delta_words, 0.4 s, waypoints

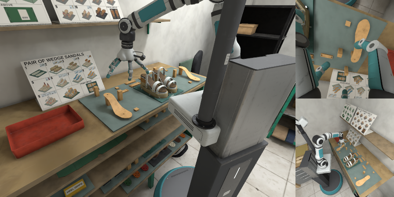R -113 326 818, -7 100 1, -99 -7 -12, 158, tips 0 -119 127, 48 -16 147, 69 95 129, -69 95 129, -48 -16 147. Base. Camera 543, 1 51 86, 100 -2 0

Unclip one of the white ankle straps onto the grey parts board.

R right 89 away 117 tipaway 1 cw 21 tipleft 5t500500500i500500500m500500499r500500499l500500500 B500500500
